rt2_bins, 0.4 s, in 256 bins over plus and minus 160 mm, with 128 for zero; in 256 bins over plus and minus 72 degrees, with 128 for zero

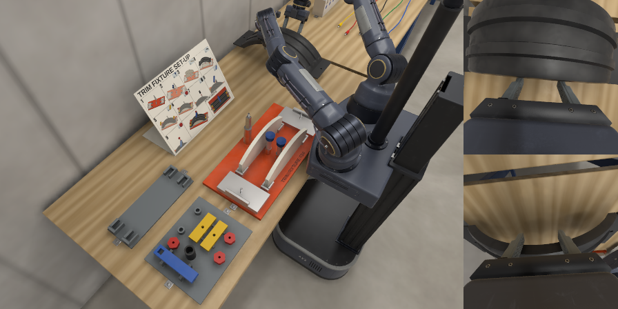R 575 -417 120, -1 41 -91, -100 0 1, 70. L 578 -251 121, 0 -41 -91, -100 0 0, 70. Base. Camera -32 929 1046, 35 -48 -80, -81 -58 -1

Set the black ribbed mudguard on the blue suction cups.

0 128 128 131 128 128 128 93 128 128 131 128 128 128 93 128 128 128
